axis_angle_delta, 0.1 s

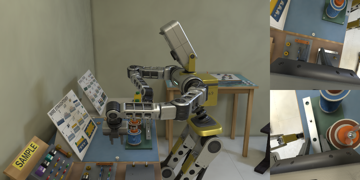R 295 44 63, 6 42 -91, 99 -15 -1, 34. L 501 380 147, -7 -41 -91, -99 17 0, 35. Base. Camera 555 1540 733, -12 -95 -28, -99 13 -2

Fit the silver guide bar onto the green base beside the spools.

right position: -0.1 0.0 0.0; rotation: -0.73 0.23 0.64 0.2; gripper: 4.1
base: 0.0 0.0 0.0
